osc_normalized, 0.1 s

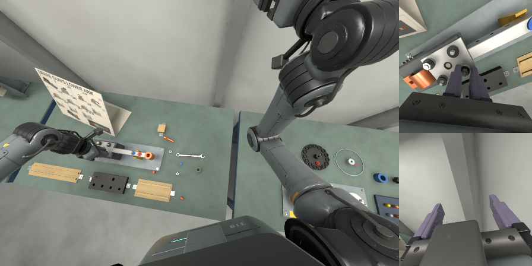R 538 -240 669, 99 0 -14, 0 -100 0, 94. L 426 440 148, 0 0 -100, -86 -51 0, 19. Base. Camera 211 -11 822, 30 -7 -95, -21 -98 0

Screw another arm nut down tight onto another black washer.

[0.000, 0.000, 0.000, 0.000, 0.000, 0.000, -1.00, 0.000, 0.000, 0.000, 0.000, -0.002, 0.352, 0.60, 0.000, 0.000, 0.000]
